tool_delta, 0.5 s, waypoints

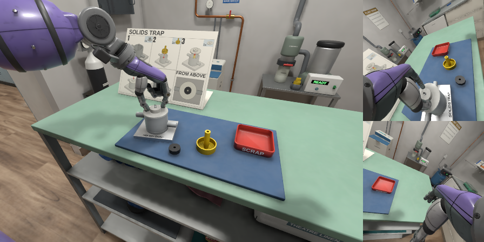R 249 108 97, 0 100 0, 73 0 68, 96, tips 15 -12 123, 21 106 124, 4 106 125, -13 107 122. L -76 223 410, 1 100 0, -92 1 -39, 18, tips 15 -23 124, 15 -70 126, 6 -43 74, -10 -40 66. Head 22 34. Camera 325, 0 56 83, 100 0 0

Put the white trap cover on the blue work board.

R500500500500500499500 L500500503500500500482t500495500i500509499m500500500r500500500 E503500
